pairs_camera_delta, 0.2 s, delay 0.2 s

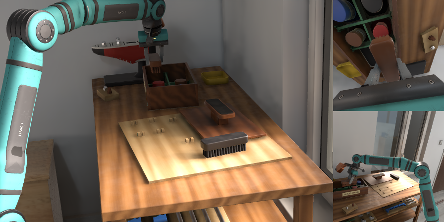R -48 -202 2177, 3 80 60, -99 10 -7, 44. Base. Camera 1472, -7 -94 -33

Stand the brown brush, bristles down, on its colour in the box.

position x=+1 y=-8 z=+65 rotation rx=+0.3 ry=+0.5 rz=+0.0 grip=-9 | base forward=+0 left=+0 turn_left=+0.0
